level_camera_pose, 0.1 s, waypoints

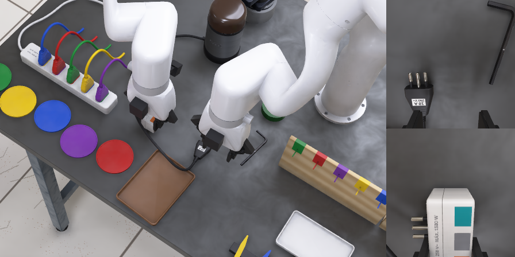R -12 1266 709, 0 100 0, 84 0 -54, 34. L 140 1240 628, 0 100 0, 86 0 -52, 53. Camera 1313, 6 88 47, 100 -7 0
R497816427500600500584500446034 L535810407500600500586500448053

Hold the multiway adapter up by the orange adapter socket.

R497816427500600500584500446015
